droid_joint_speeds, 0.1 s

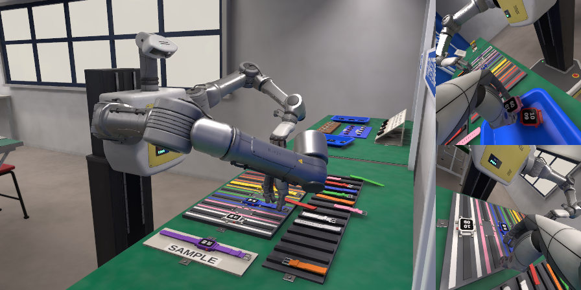R joints 90 48 -101 78 -29 77 69, 557 -84 46, -9 10 -99, -75 65 13, 29, tips 15 28 135, 26 73 135, 7 73 135, -11 43 71. L joints 91 101 -112 113 -40 60 83, 414 353 50, 0 1 -100, 17 99 1, 19, tips 15 -26 134, 17 -75 135, 7 -47 70, -11 -45 62. Torso joints 571. Base. Camera 851 -956 444, -47 85 -24, 88 48 -1

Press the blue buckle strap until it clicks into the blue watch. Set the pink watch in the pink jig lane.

[0.12, -0.48, -0.15, -1.01, -0.56, 1.31, -1.53, 0.72, 0.000, 0.000, 0.000, 0.000, 0.000, 0.000, 0.000, 0.000, 0.000, 0.000, 0.000, 0.000, 0.05, -0.51, 0.13, 0.30, -0.13, -0.59, 0.77, 0.96, 0.000, 0.000, 0.000, 0.000, 0.000, 0.000, 0.000, 0.000, 0.000, 0.000, -0.015, -0.009, 0.000, 0.000, 0.000, 0.00]
